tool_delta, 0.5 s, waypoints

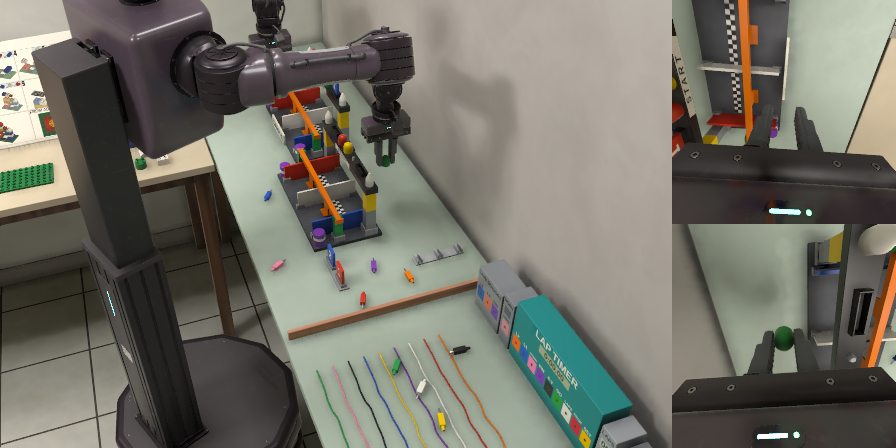R 93 1032 1477, 0 100 0, -94 1 -33, 22. L -206 992 1851, 0 100 0, -95 0 -32, 25. Base. Camera 1963, -2 64 77, 100 3 0

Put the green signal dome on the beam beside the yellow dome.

R478571427499500500489 L500500500500500500500 B500500500
